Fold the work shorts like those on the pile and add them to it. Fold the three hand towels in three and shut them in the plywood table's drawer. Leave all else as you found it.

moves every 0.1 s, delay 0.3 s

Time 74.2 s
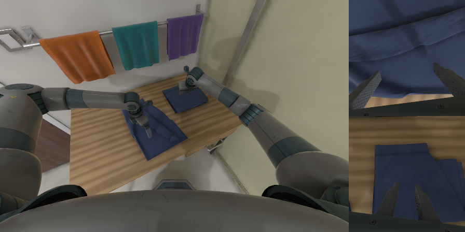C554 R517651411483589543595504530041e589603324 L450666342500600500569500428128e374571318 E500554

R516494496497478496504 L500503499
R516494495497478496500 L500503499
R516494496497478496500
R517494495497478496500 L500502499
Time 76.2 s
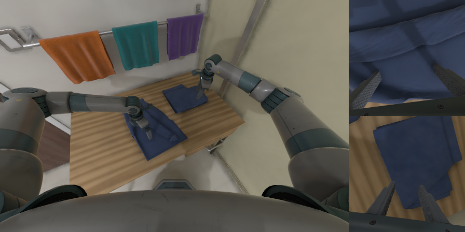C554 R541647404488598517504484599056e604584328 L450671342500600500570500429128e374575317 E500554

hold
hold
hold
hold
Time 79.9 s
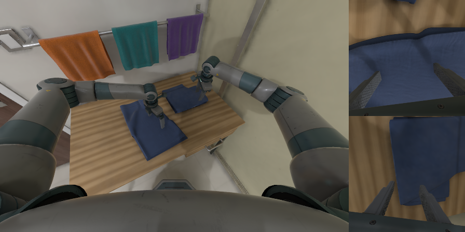C554 R542647400495598519478480596060e606582327 L468667360500600500570500429127e394574329 E500554

R453503472495493498504 L473488482500506500492
R453503471495493498500 L473487482500506500500
R453503472496492498500e465508509 L473487482500505500492e475488486
R453503472496492499500 L474488482500505500500
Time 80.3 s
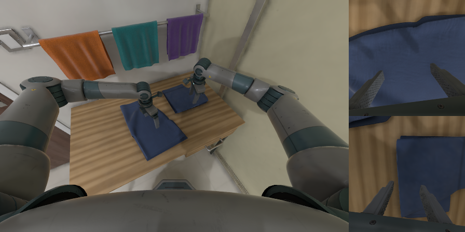C554 R529648393495599515472484595067e601583330 L461662356500600500567500425105e386571326 E500554

R453504472496493499505 L474488482500505500493
R454503472496493499500 L474488482499506500500
R454504472496493498500 L474489483499506500494
R459508475496494498500 L477496484499506500500
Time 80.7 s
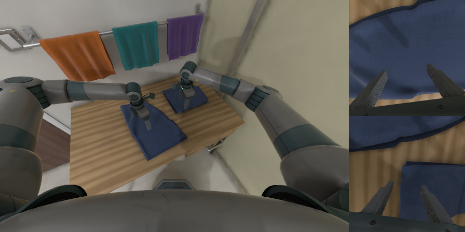C554 R513649384496599510463490592072e590585333 L452658350500600501561500421090e377567321 E500554

R464513478496495499500 L481503487500505501494
R469517480497497499500 L485509488500505501500
R470518481497497499500 L486511490500505501494
R470518481498497499500 L486511489500505500500
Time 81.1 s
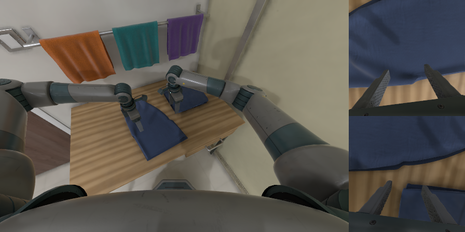C554 R497652375498600505456495589072e577587335 L443655344501600500556500417078e368564314 E500554

R471517482498497499500 L486510490500504500500
R480511487 L490507492500503500500
hold
hold
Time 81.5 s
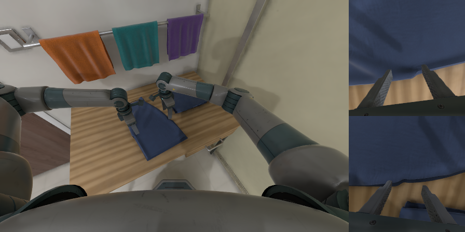C554 R486658368500600501452499588072e567590335 L438659341500600500551500414072e364565310 E500554

hold
hold
hold
hold
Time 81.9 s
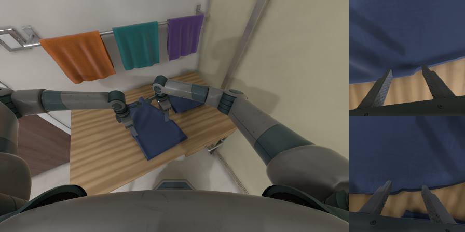C554 R483661366500600500451500587072e562592335 L436661340500600500549500413072e362566308 E500554

L501498499
L502498500
hold
hold
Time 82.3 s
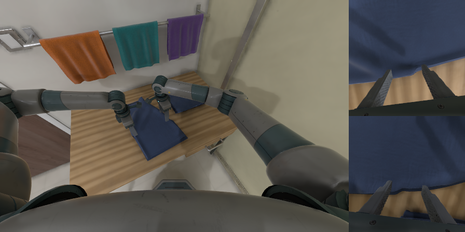C554 R483661366500600500451500587072e562592335 L436661340500600500549500413072e362566308 E500554

hold
R498508497 L501508499
R496516496 L502516499
R494523494 L503523499e506511504
R494523495 L503523500e507510505
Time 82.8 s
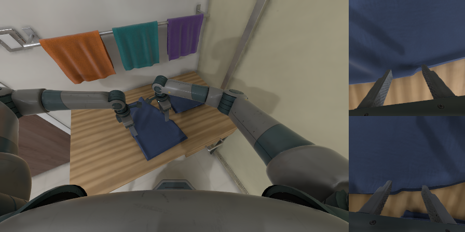C554 R483661366500600500451500587072e562592335 L436661340500600500549500413072e362566308 E500554

R496518496 L502518500
R498512497 L501512499
R499507498 L502507500
R500506499 L502506500
